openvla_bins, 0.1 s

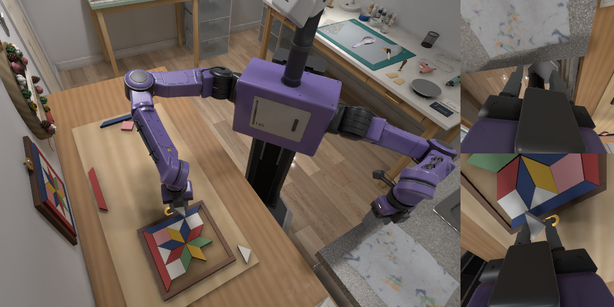R -177 184 945, -8 63 78, -97 12 -20, 33. L 451 208 841, -7 63 77, -98 9 -17, 55. Base. Camera 934, 7 -63 -77

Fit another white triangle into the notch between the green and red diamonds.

142 140 123 129 121 119 63 128 128 128 128 128 128 150 128 128 128
